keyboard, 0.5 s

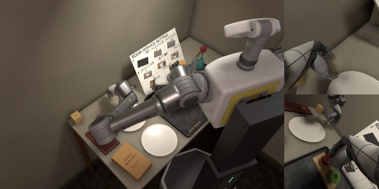R 106 1189 966, 0 100 0, -96 0 27, 6, tips 16 38 134, 25 60 136, 7 59 135, -11 54 132. L -160 1216 951, -1 100 -1, 64 0 -77, 62, tips 12 -12 134, 25 -90 136, 7 -90 135, -12 -90 132. Base. Camera 1282, 0 78 63, 100 0 0

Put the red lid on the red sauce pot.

R> a3 f8 w2 x6
